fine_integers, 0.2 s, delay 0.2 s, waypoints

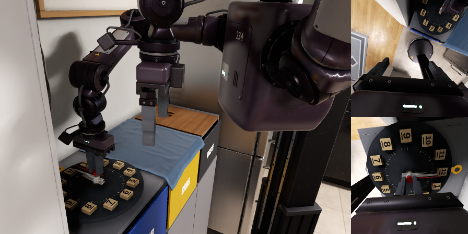R 486 -64 87, 0 -1 -100, 84 -55 0, 17. L 328 160 342, 0 0 -100, -28 -96 0, 110. Base. Camera 365 605 553, -14 -90 -40, -99 14 5
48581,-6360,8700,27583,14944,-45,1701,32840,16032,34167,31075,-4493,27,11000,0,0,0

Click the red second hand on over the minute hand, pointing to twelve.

48583,-6350,8091,27660,14855,68,902,32884,16036,34157,31076,-4388,55,11000,-37,-30,-5
